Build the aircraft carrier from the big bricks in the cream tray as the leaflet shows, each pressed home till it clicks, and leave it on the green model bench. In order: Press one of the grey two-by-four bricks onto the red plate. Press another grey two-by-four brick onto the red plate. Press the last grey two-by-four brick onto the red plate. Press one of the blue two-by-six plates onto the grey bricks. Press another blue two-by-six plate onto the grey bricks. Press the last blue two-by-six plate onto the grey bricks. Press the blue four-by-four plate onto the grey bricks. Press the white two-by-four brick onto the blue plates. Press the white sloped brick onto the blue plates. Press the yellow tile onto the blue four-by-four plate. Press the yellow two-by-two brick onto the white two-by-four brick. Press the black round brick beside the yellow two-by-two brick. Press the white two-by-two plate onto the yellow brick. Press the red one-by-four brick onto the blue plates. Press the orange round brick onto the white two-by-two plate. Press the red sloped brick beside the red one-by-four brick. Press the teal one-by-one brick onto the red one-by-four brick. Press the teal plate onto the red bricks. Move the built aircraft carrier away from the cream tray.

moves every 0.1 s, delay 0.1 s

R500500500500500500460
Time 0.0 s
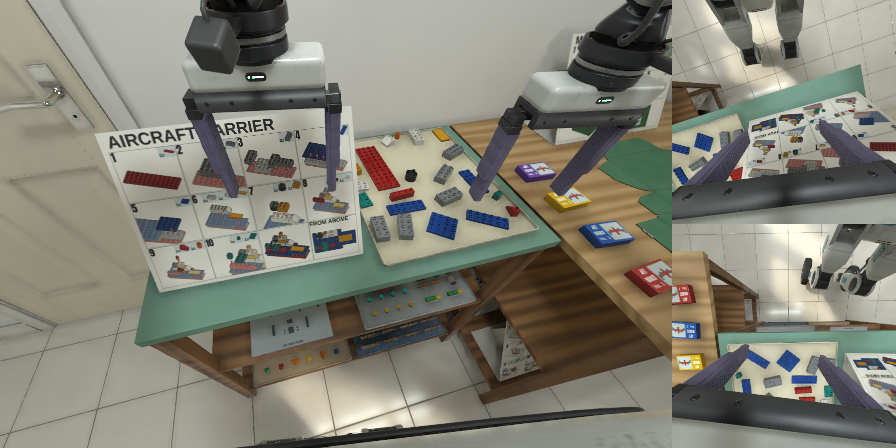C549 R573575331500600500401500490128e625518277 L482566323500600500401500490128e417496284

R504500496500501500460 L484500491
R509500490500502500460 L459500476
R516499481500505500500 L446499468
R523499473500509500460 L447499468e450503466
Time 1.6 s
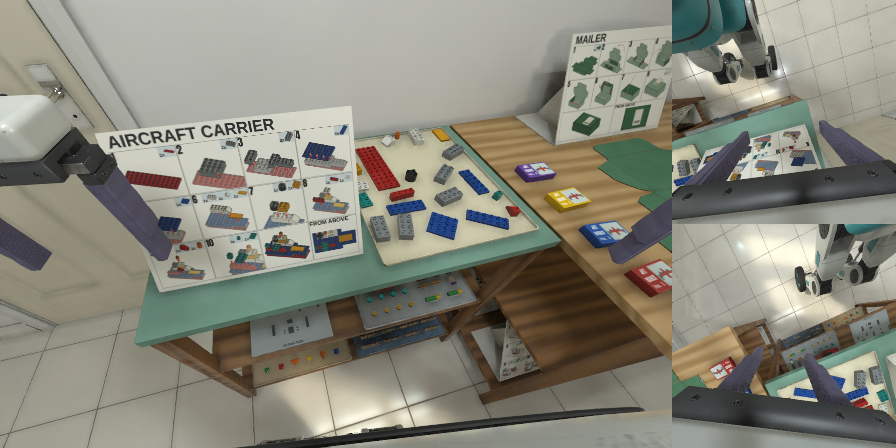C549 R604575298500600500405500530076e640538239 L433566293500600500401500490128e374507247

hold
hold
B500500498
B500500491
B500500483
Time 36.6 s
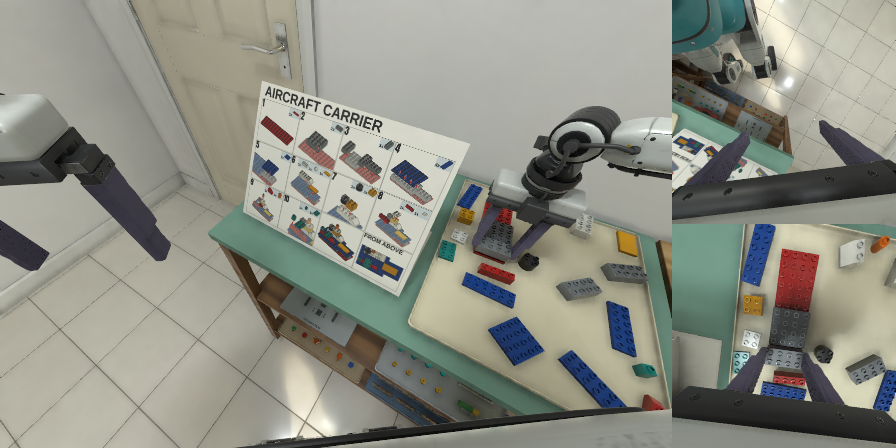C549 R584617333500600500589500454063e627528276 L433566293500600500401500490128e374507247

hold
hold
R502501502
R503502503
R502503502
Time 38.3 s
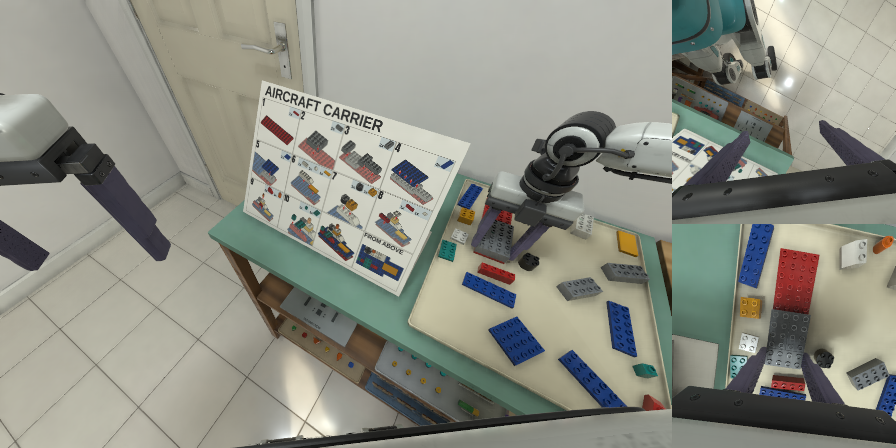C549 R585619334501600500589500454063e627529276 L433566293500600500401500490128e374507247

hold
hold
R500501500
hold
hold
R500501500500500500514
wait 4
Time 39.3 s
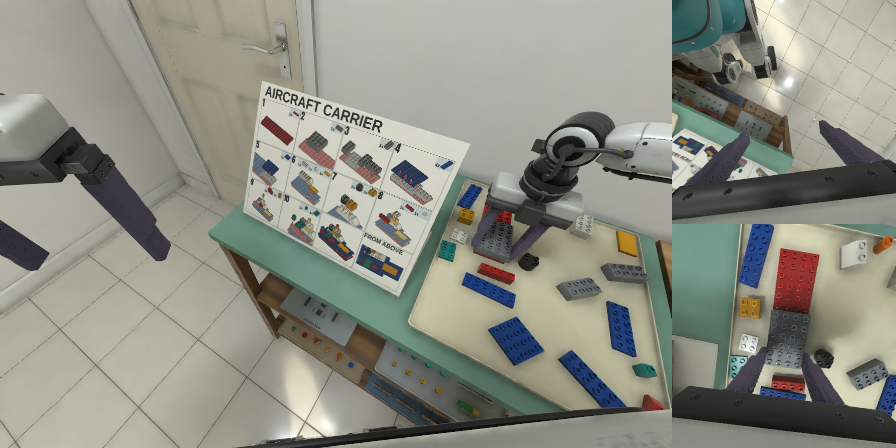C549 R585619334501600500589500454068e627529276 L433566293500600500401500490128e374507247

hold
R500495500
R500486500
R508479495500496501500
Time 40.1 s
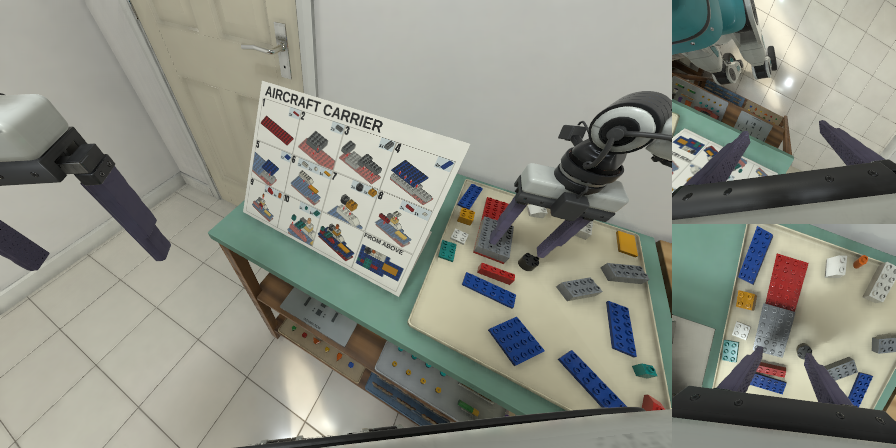C549 R594610329500600501595500469077e633529265 L433566293500600500401500490128e374507247

R544502471499473500500
R539504474500476499500
R533505479500482499500
R524508484499488499500
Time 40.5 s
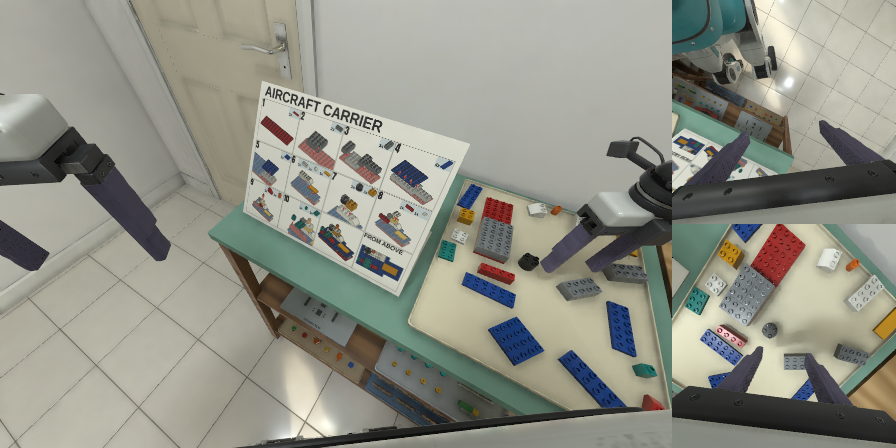C549 R613610317500600501600500507077e639535246 L433566293500600500401500490128e374508247

R514510491
R506508496
R502504498500500500500
hold
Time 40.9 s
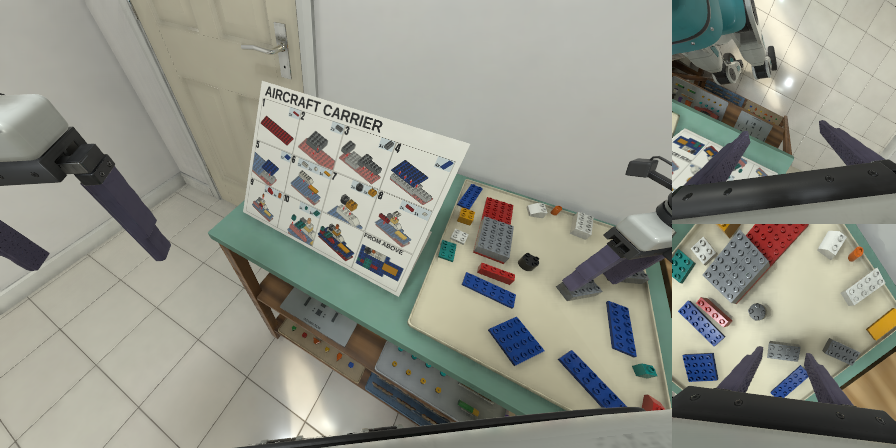C549 R620613312500600500598500517077e640537240 L433566293500600500401500490128e374507247

hold
hold
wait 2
R499504501500499500500
R498508501
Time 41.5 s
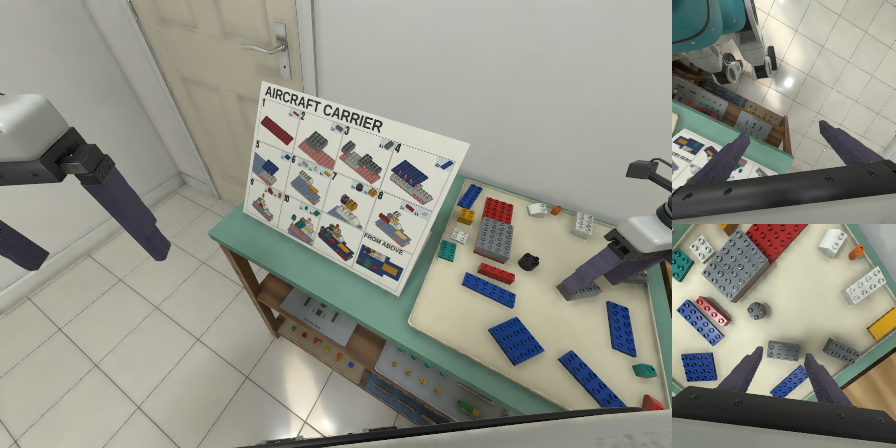C549 R620614312500600500598500518077e640537240 L433566293500600500401500490128e374507247

R499511501
R500512501
R501511500
R501509500
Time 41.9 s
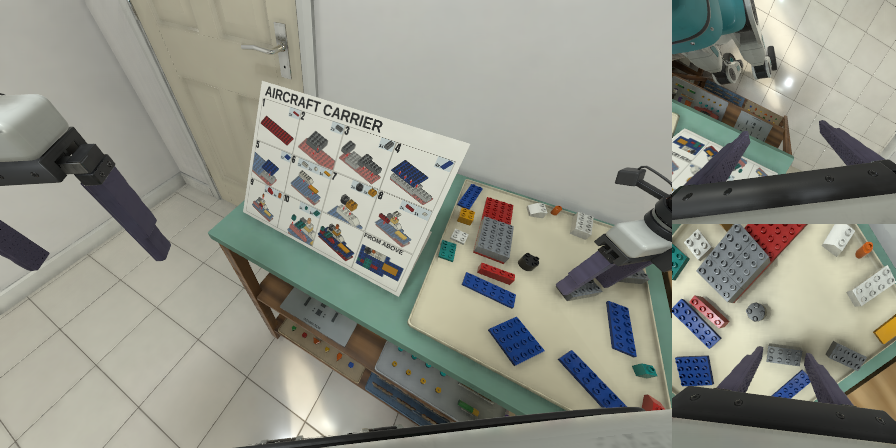C549 R620618312500600500598500518077e639537241 L433566293500600500401500490128e374507247

R500505500
R500502500500499500500
hold
hold
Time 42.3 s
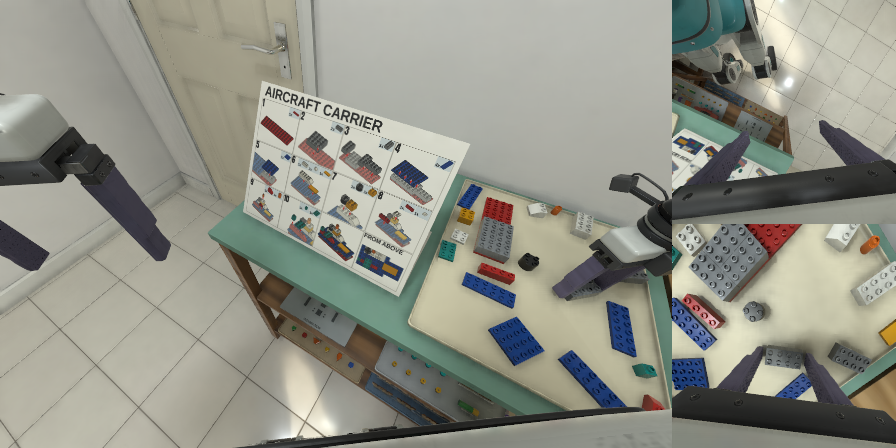C549 R620621312500600500598500519077e639537241 L433566293500600500401500490128e374507247

hold
R499500500500500500475
hold
R500500500
hold
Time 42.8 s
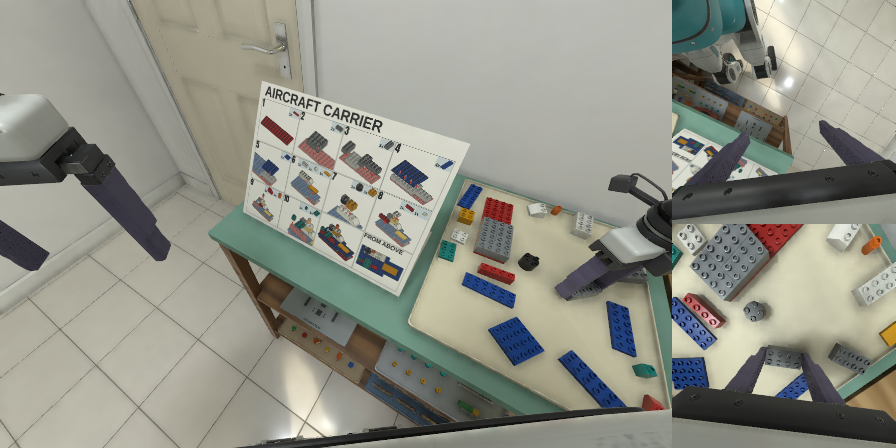C549 R620621312500600500598500519063e639537241 L433566293500600500401500490128e374507247

hold
hold
R500494500
R500485501
R495479510500504500500
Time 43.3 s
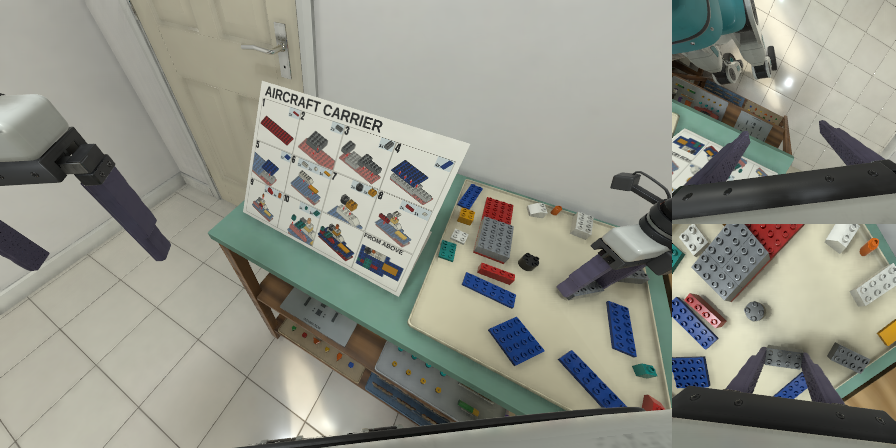C549 R620619312500600500598500519063e639537241 L433566293500600500401500490128e374507247

R488477524500510500500
R481481536499515500500
R477487544500519500500e489481549 Le500499500
R475492548501522500500
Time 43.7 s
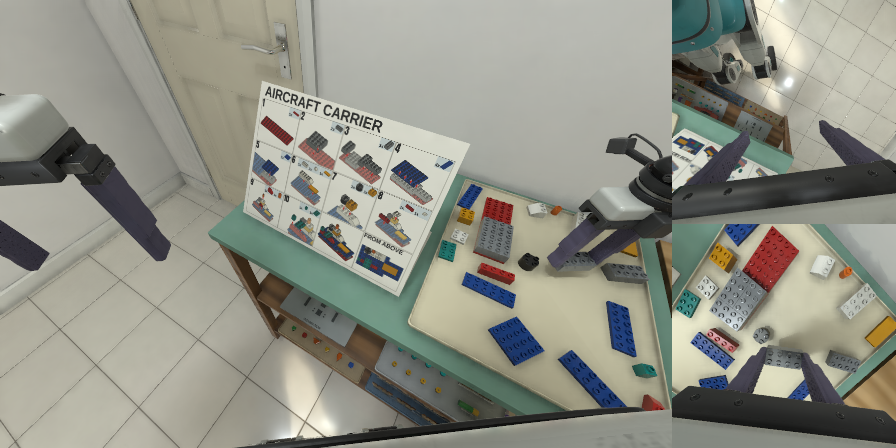C549 R613610324500600499600500502063e638534251 L433566293500600500401500490128e374508247

R476493550501523500500
R476498547500523500500
R476501547501522500500
R479507540501517500500
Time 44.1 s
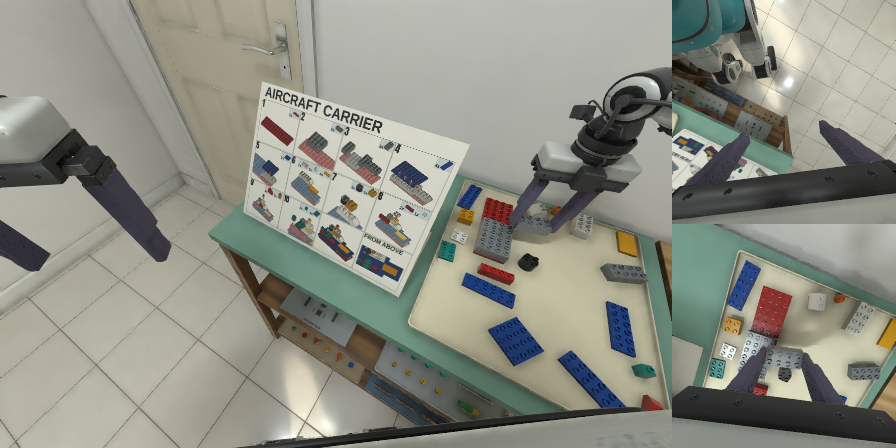C549 R602608345500600499594500467063e628527274 L433566293500600500401500490128e374507247

R485516529501510500500
R492520517501505500500
R498518506
R500512501
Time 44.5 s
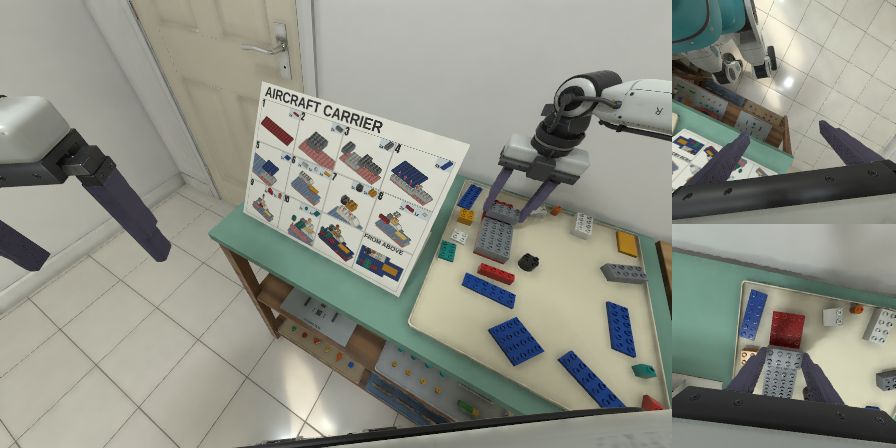C549 R596615356500600499589500454063e618529287 L433566293500600500401500490128e374507247

hold
hold
hold
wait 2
R499501499
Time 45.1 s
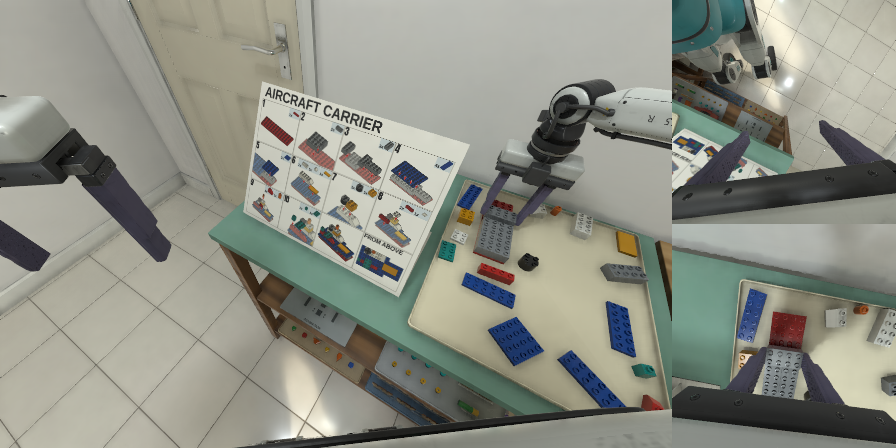C549 R596617356500600500589500454063e618530287 L433566293500600500401500490128e374508247

R499503498
R499504498
R500504499
R500508500
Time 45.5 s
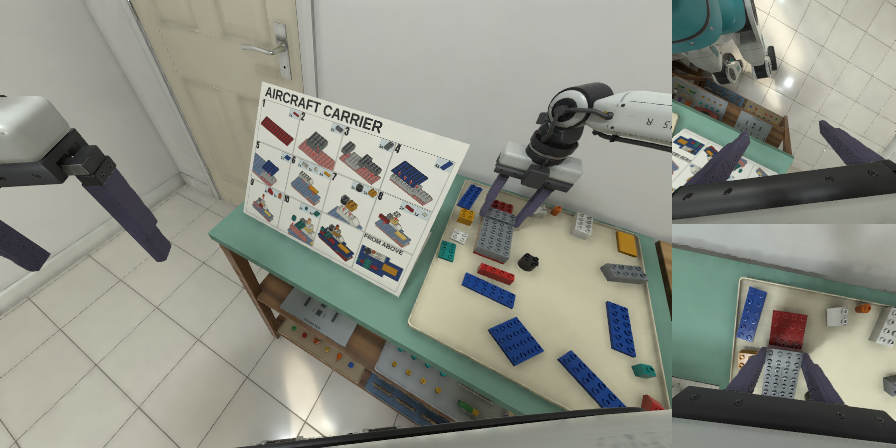C549 R596618356500600500589500454063e619530287 L433566293500600500401500490128e374508247

R500512500
R500516500
R500520500500500500500
hold
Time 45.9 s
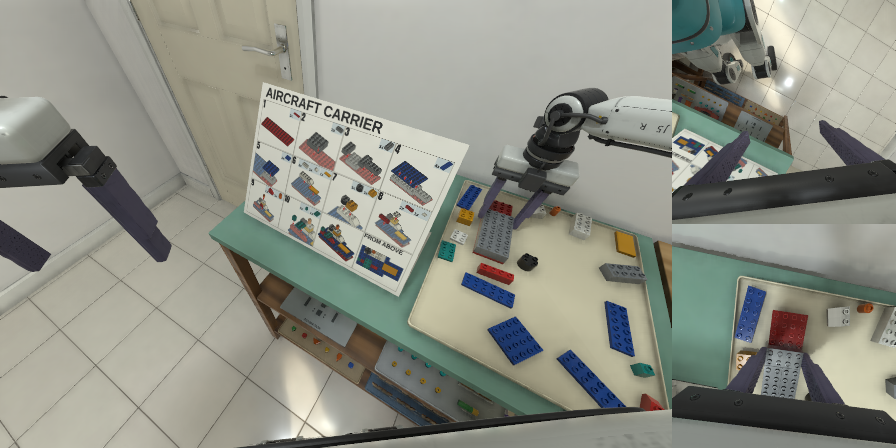C549 R596620356500600500589500454063e618531288 L433566293500600501401500490128e374508247

R500516500
R500510500
R500503500e500497500
R500501500
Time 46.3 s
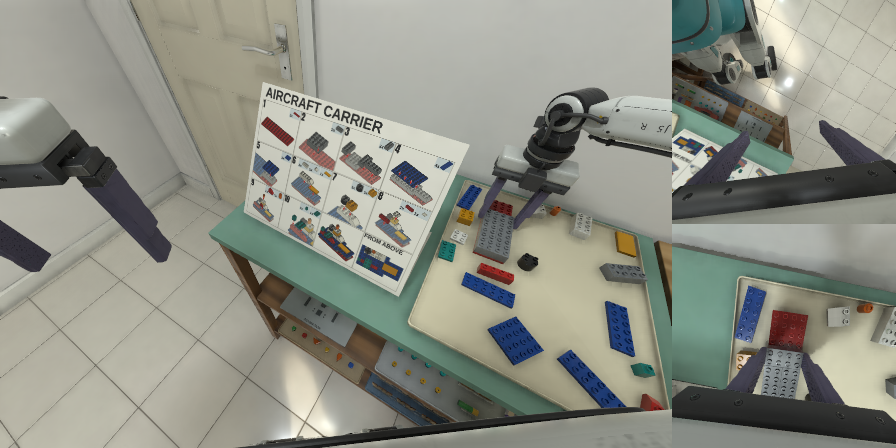C549 R596620356500600500589500454063e618531288 L433566293500600500401500490128e374508247

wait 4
R500501500500500500510
R500501500500500500509
hold
hold
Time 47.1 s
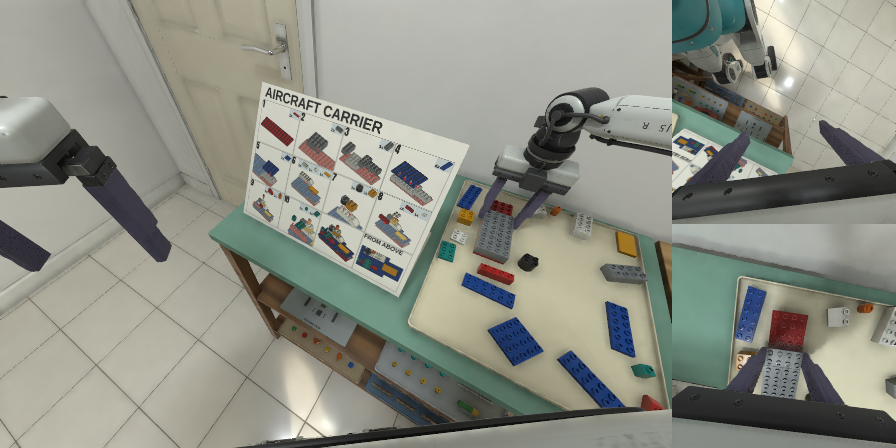C549 R596620356500600500589500454063e618530287 L433566293500600500401500490128e374508247

hold
hold
R500495500
R500487500
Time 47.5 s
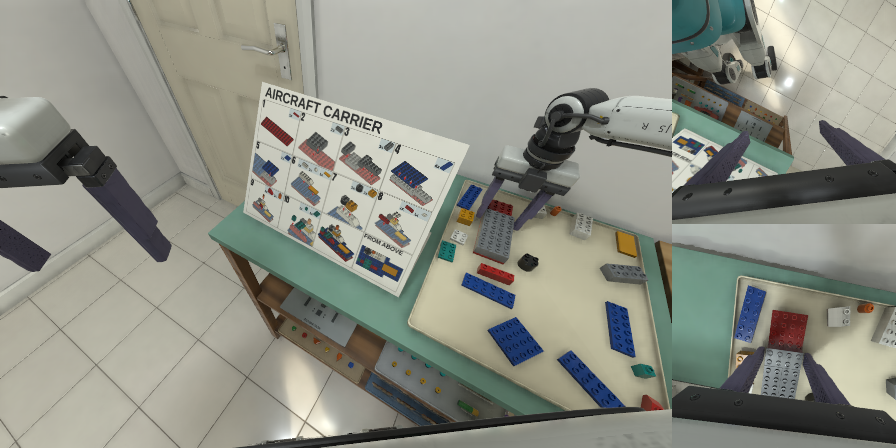C549 R596620356500600500589500454072e618530287 L433566293500600500401500490128e374508247

R505481497500496500500
R515478490500490500500
R523481485500482500500
R525489482499474500500
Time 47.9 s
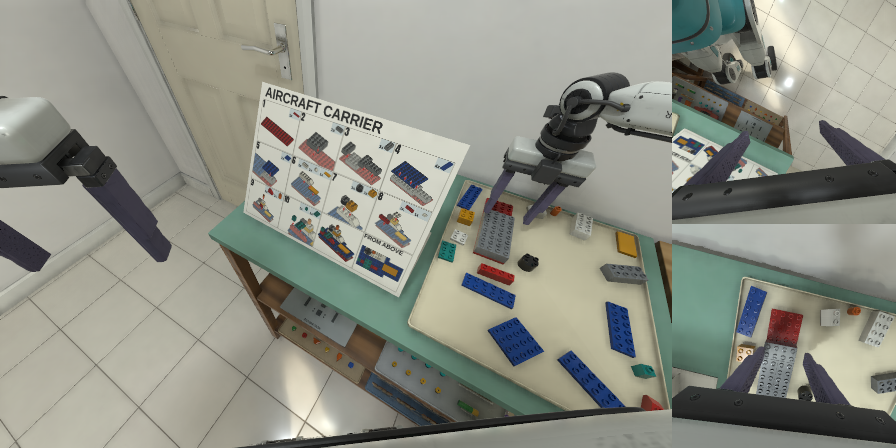C549 R599613354500600501592500461072e621528284 L433566293500600500401500490128e374508247

R525496482499470500500
R526499483500469500500
R526499483500469500500
R525500482499469500500
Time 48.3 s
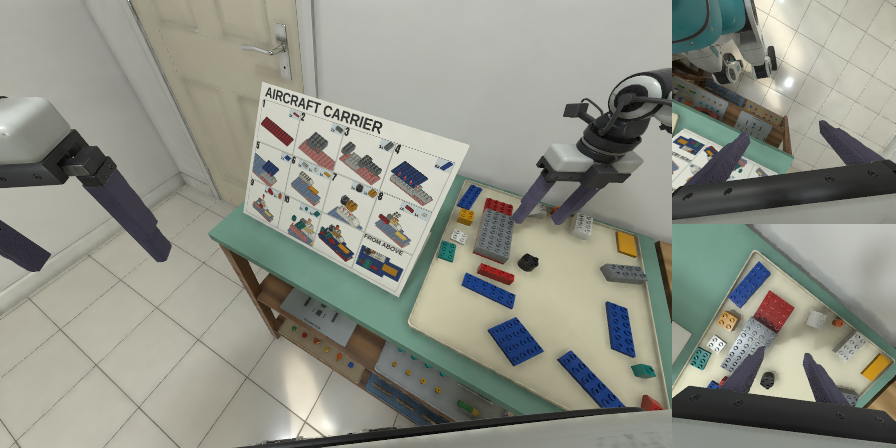C549 R611610346500600501600500503072e628529274 L433566293500600500401500490128e374508247

R525501482499469500500
R526501483500469500500
R526501483500469500500
R526501482500468500500
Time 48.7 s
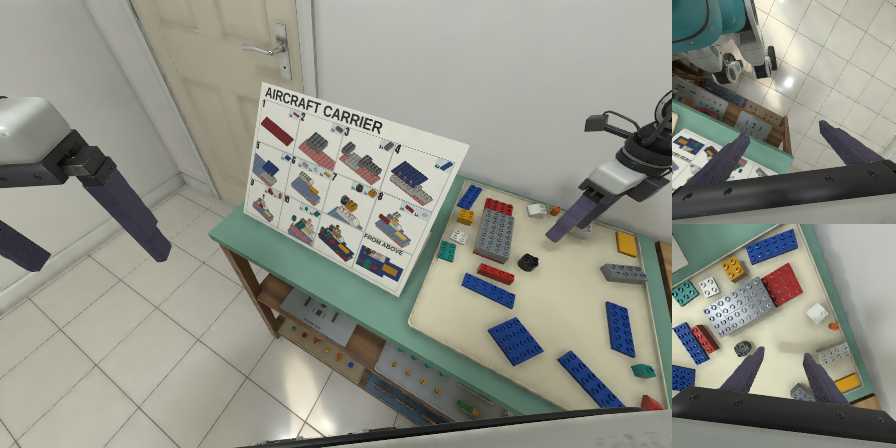C549 R622610339500600500587500549072e633531265 L433566293500600500401500490128e374508247

R526501482500468499500
R525501483500469499500
R525502483499469500500
R526502482499469500500
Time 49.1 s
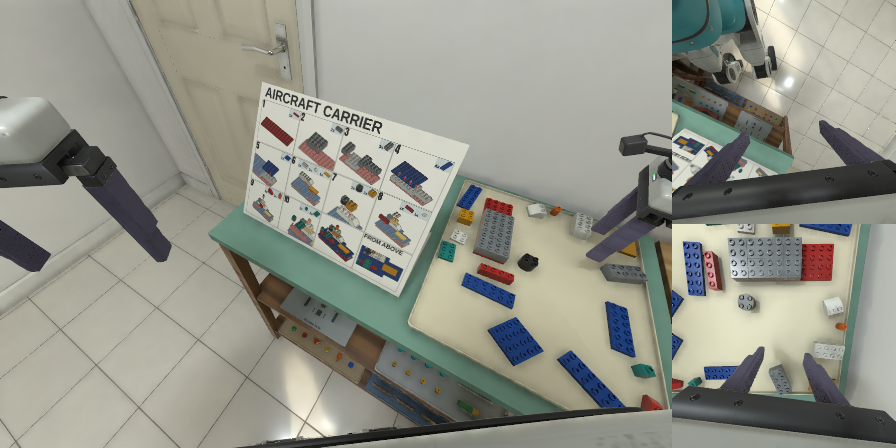C549 R633610331500600501555499584072e637533256 L433566293500600500401500490128e374508247

R525503482500472500500
R524505483500478500500
R520507487500486500500
R512509493500494499500
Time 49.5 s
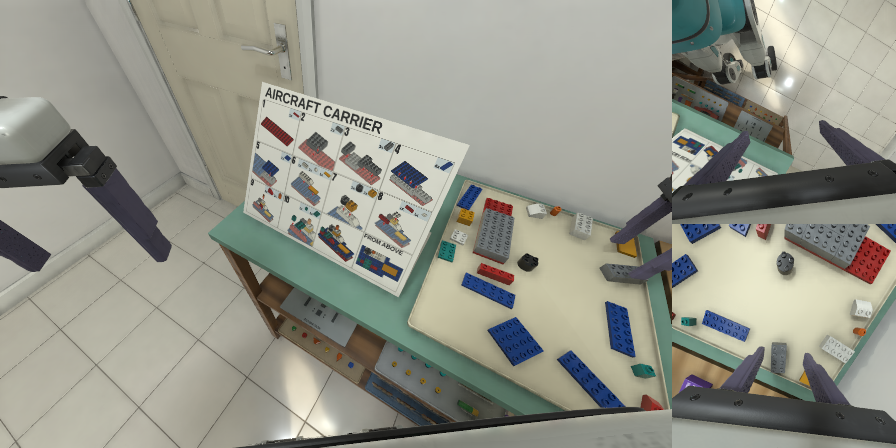C549 R645611323500600500516500599072e638535249 L433566293500600500401500490128e374508247

R505508497
hold
hold
hold
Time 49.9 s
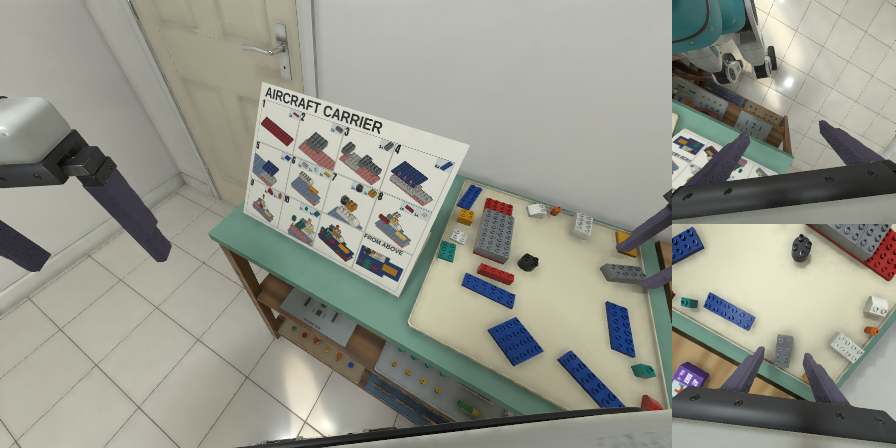C549 R648614321500600501511499599072e639535247 L433566293500600500401500490128e374508247

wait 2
R499510499
R499518499
R500517500
R500511500
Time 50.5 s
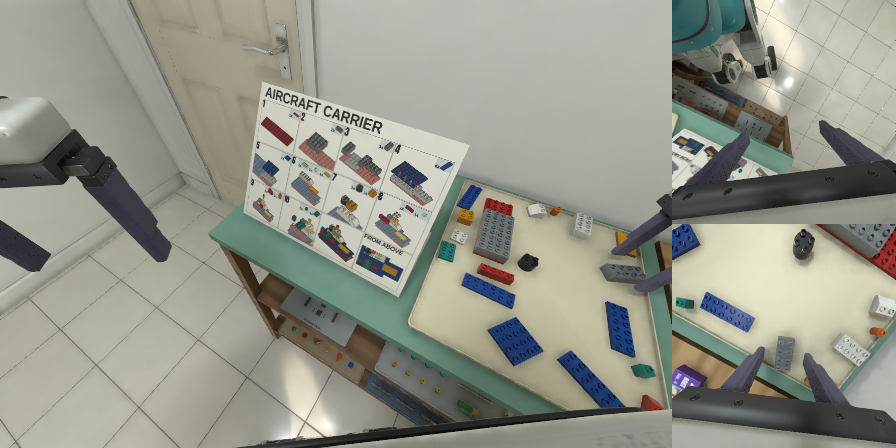C549 R648618321501600500511500599072e639535248 L433566293500600500401500490128e374508247

R500505500
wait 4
R500500499500500500460
R500500500500500500460
R500500500500500500460
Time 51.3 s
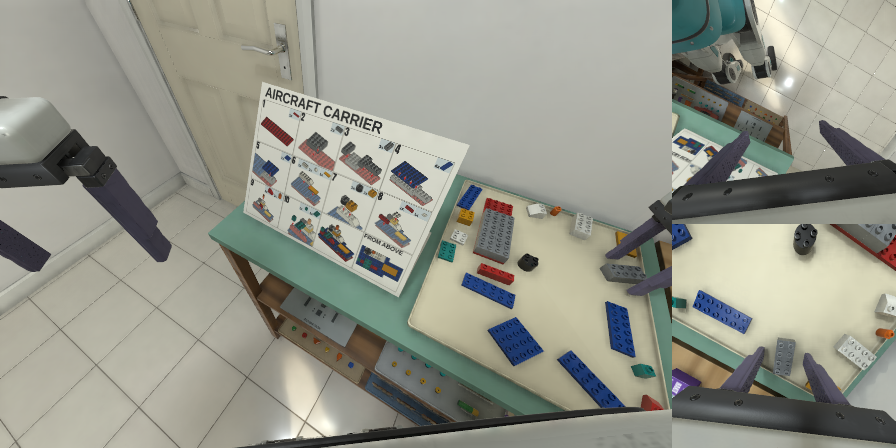C549 R648621321500600500511500599072e639536248 L433566293500600500401500490128e374508247

hold
R500500500500500500469
hold
hold
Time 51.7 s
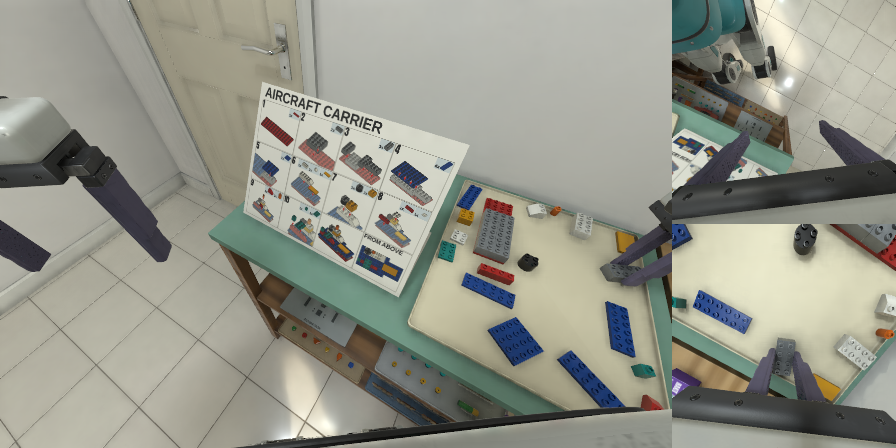C549 R648621321500600501511499599032e638536248 L433566293500600500401500490128e374508247

hold
hold
hold
R500496500
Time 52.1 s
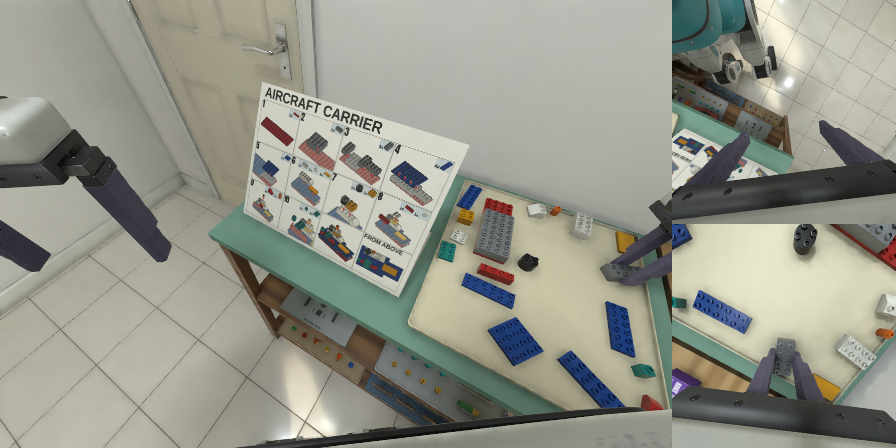C549 R648621321500600500511499599031e638536248 L433566293500600500401500490128e374508247

R499488501
R493483508500497500500
R483482518499491500500
R474485526499483500500
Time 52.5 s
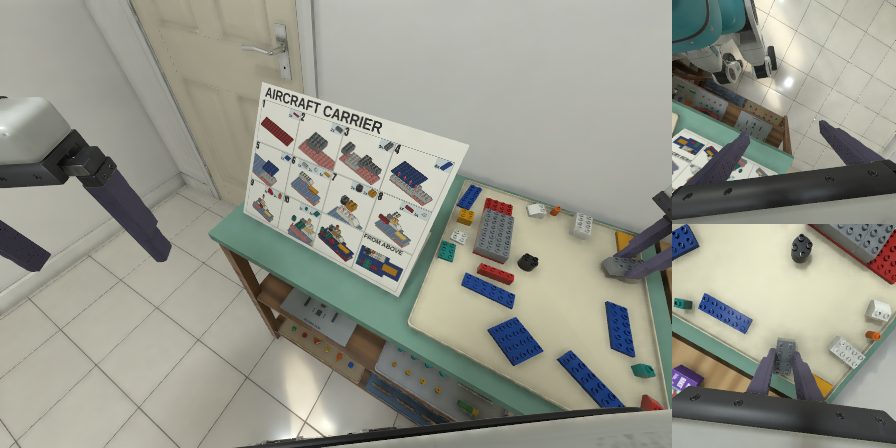C549 R646616324500600501507499600031e638535249 L433566293500600500401500490128e374508247

R469489532500476500500
R466493534500472500500
R465495535500471500500
R466495536501471500500
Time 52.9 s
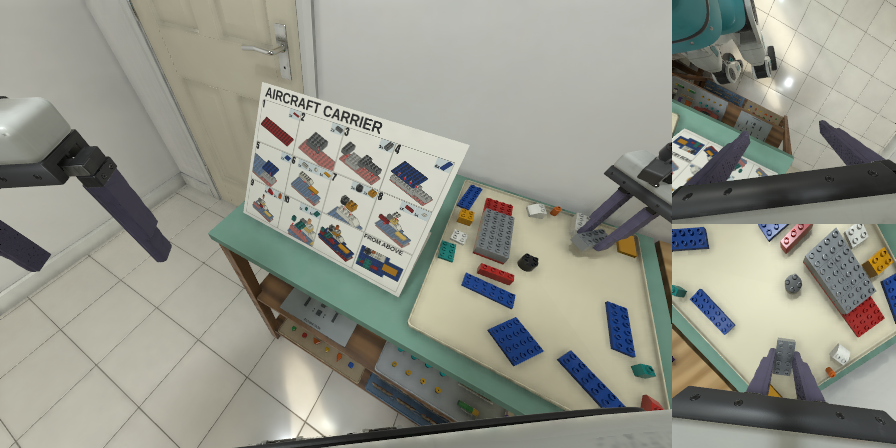C549 R631612337500600500470501595031e635533261 L433566293500600500401500490128e374508247

R466494536501471501500
R466495535500471500500e478492537
R465496536500471500500e475495537
R467497535501473500500e474499535
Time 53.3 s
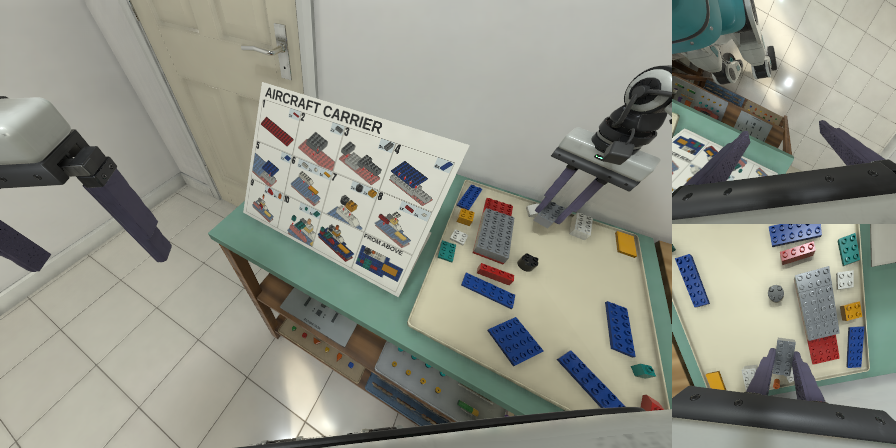C549 R616609353500600500431500573031e626531277 L433566293500600500401500490128e374508247

R469503531501476500500
R475509526501482500500
R483516518501490500500
R491518509
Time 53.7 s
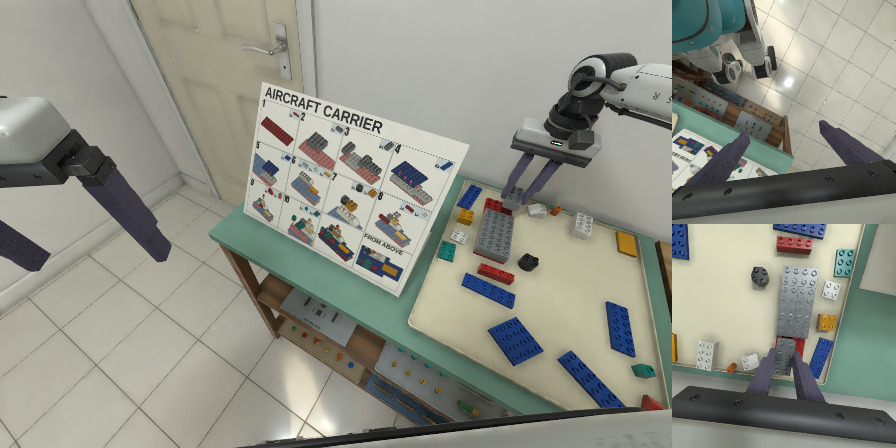C549 R603612365500600500412500547031e615532291 L433566293500600500401500490128e374508247

R497516503
R500510501500500500500
hold
hold
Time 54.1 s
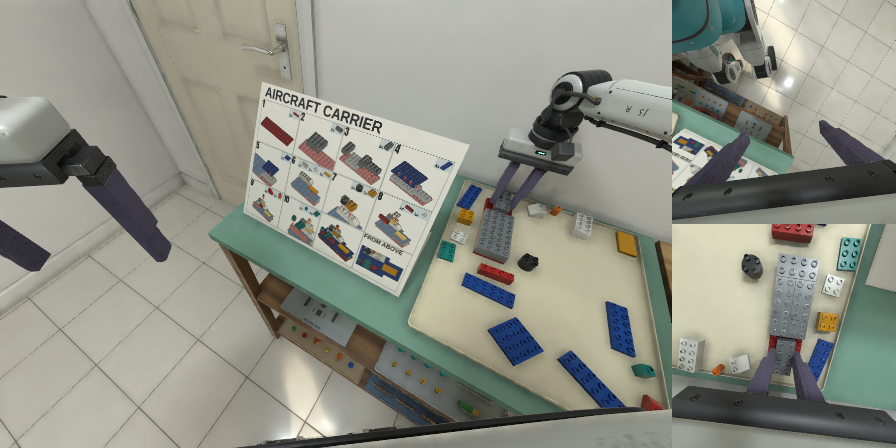C549 R602617367500600500411500546031e611535294 L433566293500600500401500490128e374508247

hold
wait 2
R499502498
R499503496
R499503497500501500500
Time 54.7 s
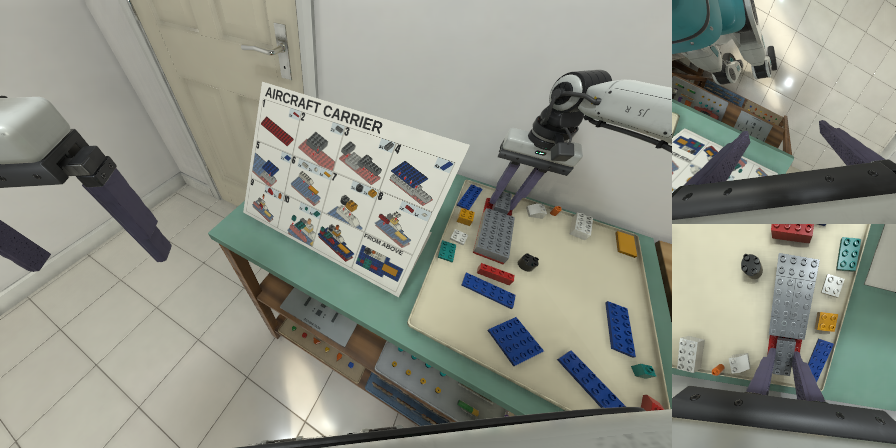C549 R602618367500600500411500546031e612535294 L433566293500600500401500490128e374508247

R500504499
R500508500
R500512500
R500517500
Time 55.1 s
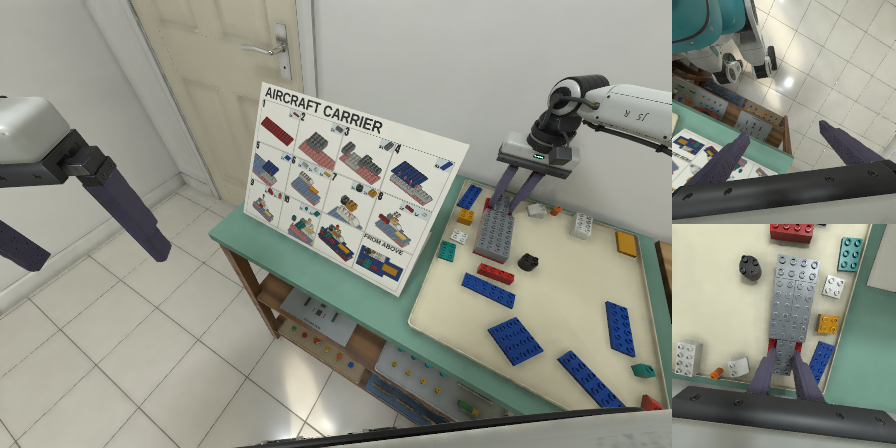C549 R602619366500600500412500547031e612536293 L433566293500600500401500490128e374508247

R500520500
R500518500
R500517500499500500500
R500511500
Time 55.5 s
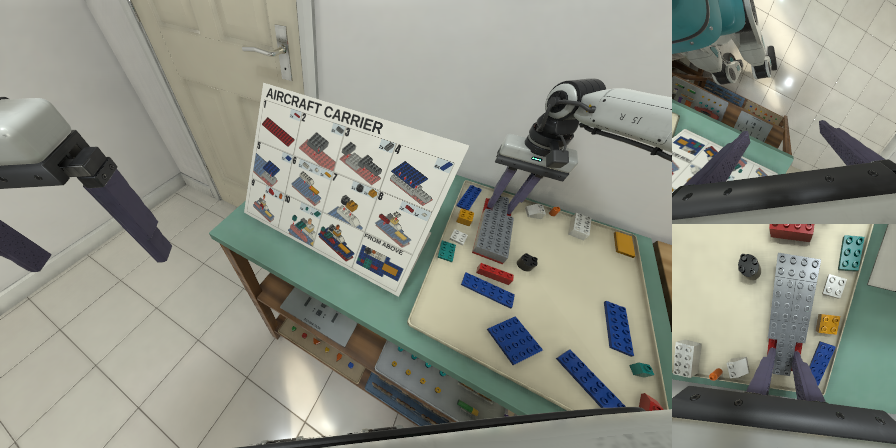C549 R602620367500600501412500547031e612537295 L433567293500600501401500490128e375508248

R500504500
R500502500
hold
hold
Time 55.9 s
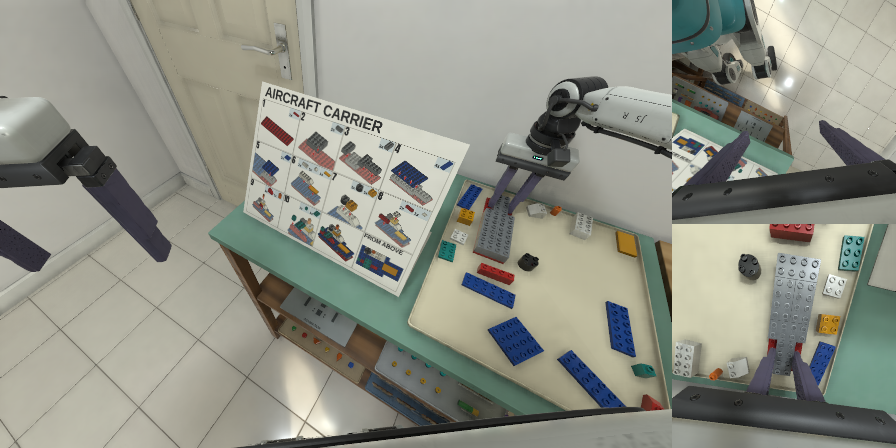C549 R602619366500600500412500547031e612536293 L433566293500600500401500490128e374508247

hold
hold
R500500500500500500500
hold
hold
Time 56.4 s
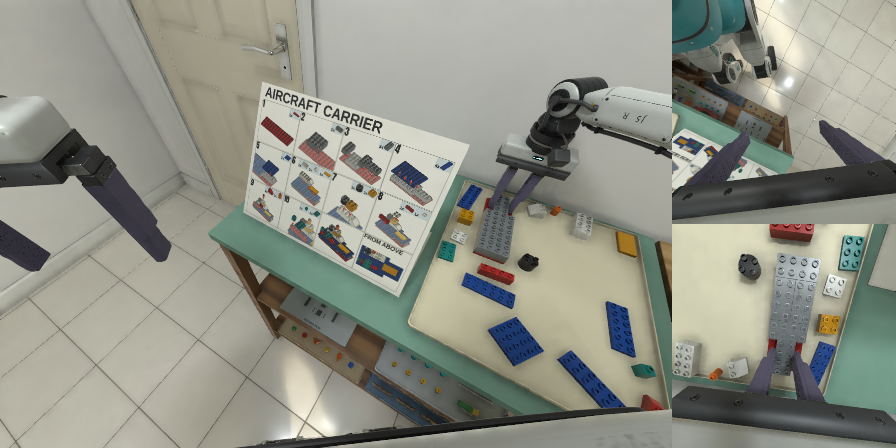C549 R602620366500600501412500547031e612536293 L433566293500600500401500490128e374508247

hold
R500500500500500500510
R500500500500500500509
hold
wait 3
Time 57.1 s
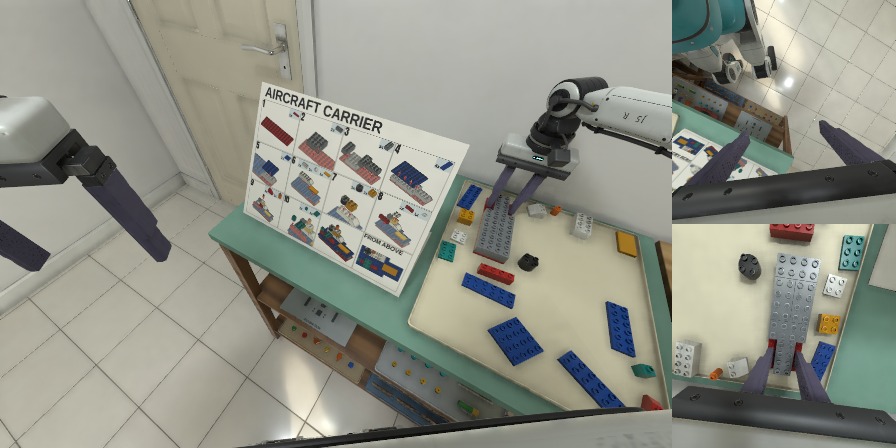C549 R602620366500600501412500547040e612536293 L433566293500600500401500490128e374508247

R500498500
R500492500
R496485503499501500500
R489479509499504500500
